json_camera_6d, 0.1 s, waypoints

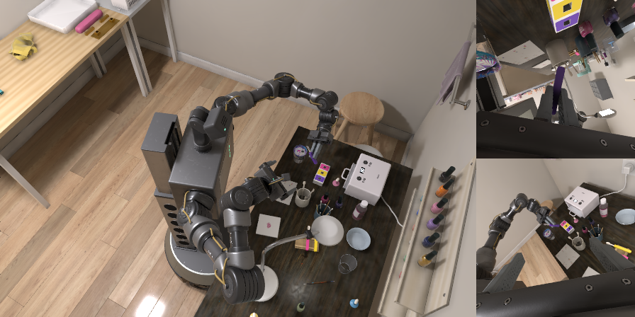R 159 65 1314, 53 -18 83, 56 81 -18, 110. L 353 -12 1727, -39 91 -14, 63 15 -76, 11. Base. Camera 1583, -2 -55 -83
{"right": {"position": [0.159, 0.065, 1.314], "rotation": [0.635, -0.559, -0.533, 0.560, 0.809, -0.181], "gripper": 0.110}, "left": {"position": [0.353, -0.012, 1.727], "rotation": [0.672, 0.385, 0.633, 0.632, 0.148, -0.761], "gripper": 0.011}, "base": [0.000, 0.000, 0.000]}

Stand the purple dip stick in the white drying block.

{"right": {"position": [0.159, 0.065, 1.314], "rotation": [0.635, -0.559, -0.533, 0.560, 0.809, -0.181], "gripper": 0.110}, "left": {"position": [0.372, 0.015, 1.733], "rotation": [0.318, 0.266, 0.910, 0.857, 0.329, -0.396], "gripper": 0.000}, "base": [0.000, 0.000, 0.000]}
